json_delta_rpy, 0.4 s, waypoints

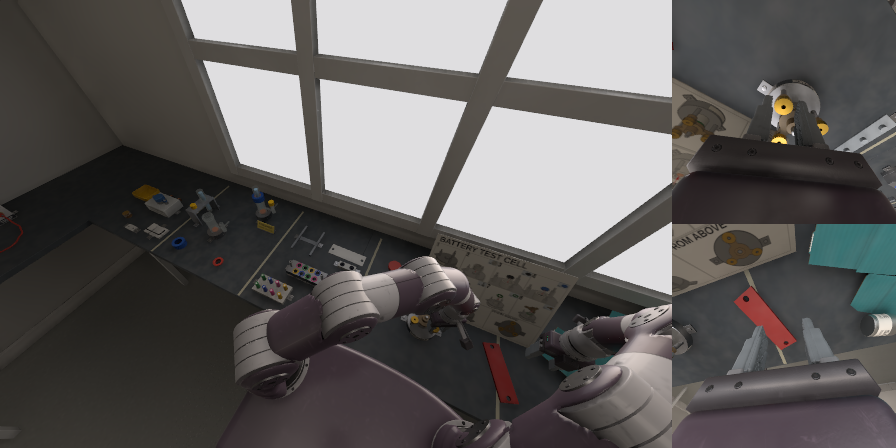R 413 -451 134, -1 1 -100, -11 -99 -1, 50. L 398 -167 83, 0 0 -100, -43 90 0, 32. Base. Camera 14 29 916, 60 28 -75, 42 -91 0

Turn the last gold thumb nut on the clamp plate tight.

{"right": {"position": {"x": -0.1, "y": 0.3, "z": 0.2}, "rotation": {"roll": 0.1, "pitch": 0.1, "yaw": 0.0}}, "left": {"position": {"x": -0.6, "y": -0.1, "z": -8.6}, "rotation": {"roll": -0.2, "pitch": 0.0, "yaw": 9.5}}, "base": {"forward": 0.1, "left": -0.4, "turn_left": 0.0}}
